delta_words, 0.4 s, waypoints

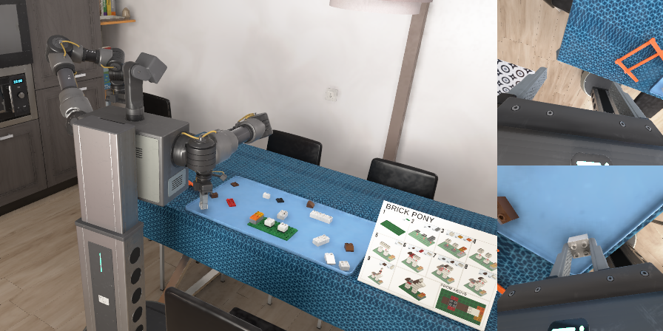R -133 992 1760, 0 100 0, 35 0 -94, 30. L -564 714 2064, 0 100 0, 91 0 -41, 110. Base. Camera 1025, 3 41 91, 100 -7 0

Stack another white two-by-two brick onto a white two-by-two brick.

R right 126 up 52 near 51 cw 23 close 11 L right 1 B500500500
